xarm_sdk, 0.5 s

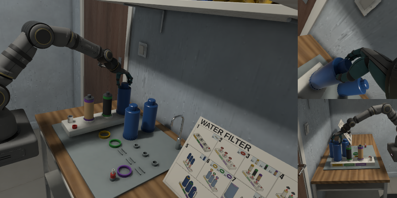R 659 94 224, 16 -4 -99, 99 5 16, 51, tips 15 8 105, 20 72 105, 5 72 105. Base. Camera 66 -805 608, 61 69 -39, 78 -62 12
arm.set_servo_cartesian([658.6, 93.5, 224.3, 170.9, 2.7, 92.6])
arm.set_gripper_position(542)
arm.move_thumb(14.5, 7.9, 104.7)
arm.move_index(19.8, 71.6, 104.9)
arm.move_middle(5.0, 72.2, 105.4)
base.move(0.0, 0.0, 0.0)

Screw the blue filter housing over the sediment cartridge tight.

arm.set_servo_cartesian([661.2, 90.1, 225.2, 175.4, 9.1, 142.0])
arm.set_gripper_position(472)
arm.move_thumb(12.4, 7.2, 104.7)
arm.move_index(19.8, 61.9, 105.5)
arm.move_middle(5.0, 63.2, 105.4)
base.move(-0.1, -0.1, 0.0)
